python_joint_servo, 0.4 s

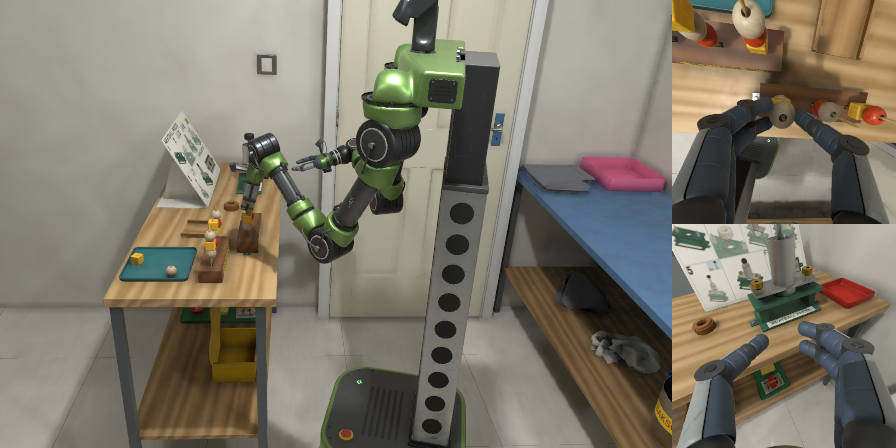R joints 61 7 101 77 -99 29, 502 -555 121, 93 -14 -34, -15 -99 0, 32, tips 0 -26 146, 12 24 147, -12 24 147. L joints -30 21 113 20 -92 138, 543 -65 157, 27 2 -96, 26 -96 5, 22, tips 0 20 145, 12 -20 146, -12 -19 146. Torso joints 554. Base. Camera -45 1581 904, 16 -89 -42, -98 -20 4
right.servo_j([1.072, 0.130, 1.756, 1.339, -1.727, 0.513])
right.gripper.move(0.032)
right.move_thumb(0.000, -0.026, 0.146)
right.move_index(0.012, 0.024, 0.147)
right.move_middle(-0.012, 0.024, 0.147)
left.servo_j([-0.523, 0.368, 1.971, 0.346, -1.613, 2.411])
left.gripper.move(0.022)
left.move_thumb(0.000, 0.020, 0.145)
left.move_index(0.012, -0.020, 0.146)
left.move_middle(-0.012, -0.019, 0.146)
torso.move(0.554)
base.move(0.000, 0.000, 0.000)

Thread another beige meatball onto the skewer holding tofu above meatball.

left.servo_j([-0.522, 0.349, 1.962, 0.347, -1.586, 2.401])
left.gripper.move(0.019)
left.move_thumb(0.000, 0.018, 0.144)
left.move_index(0.012, -0.018, 0.146)
left.move_middle(-0.012, -0.018, 0.146)
